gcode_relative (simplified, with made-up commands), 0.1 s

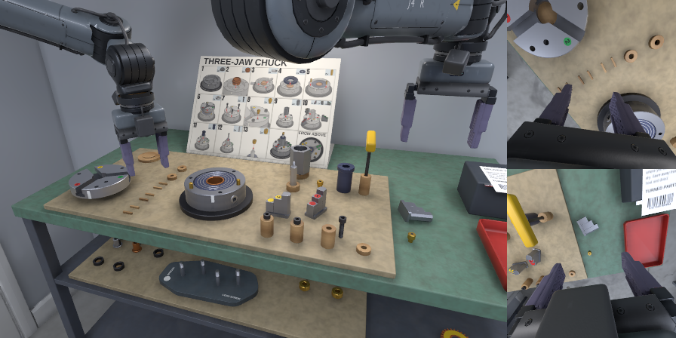R 300 -400 186, 0 0 -100, 0 -100 0, 94. L 223 149 92, 0 0 -100, 78 -63 0, 62. Base. Camera -302 -285 382, 85 31 -43, 33 -94 -2

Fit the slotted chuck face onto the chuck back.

T2 G91 G1 X3.6 Y23.9 Z-3.2 A0.0 B0.0 C-4.4 S61.5
